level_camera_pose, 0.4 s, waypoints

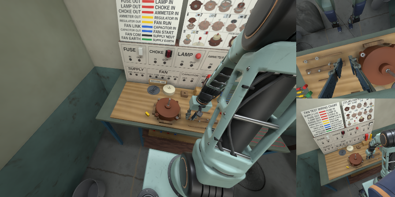R 284 593 318, -1 100 0, -99 -1 16, 27. Base. Camera 722, 0 78 63, 100 0 0
R571648329499600500401499516027 B500500500

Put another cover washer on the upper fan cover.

R584651326500600499424500565027
